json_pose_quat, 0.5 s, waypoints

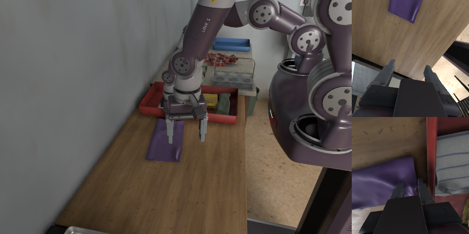R 517 -196 793, 0 4 -100, 8 -100 -4, 39. L 372 149 995, 1 0 -100, -94 -34 -1, 79. Base. Camera 251 685 1419, 23 -81 -55, -97 -26 -2
{"right": {"position": [0.517, -0.196, 0.793], "rotation": [0.022, -0.999, -0.040, -0.003], "gripper": 0.039}, "left": {"position": [0.372, 0.149, 0.995], "rotation": [0.001, -0.818, 0.575, -0.004], "gripper": 0.079}, "base": [0.000, 0.000, 0.000]}

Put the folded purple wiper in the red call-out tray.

{"right": {"position": [0.517, -0.194, 0.789], "rotation": [0.023, -0.999, -0.039, -0.001], "gripper": 0.032}, "left": {"position": [0.373, 0.148, 0.995]}}
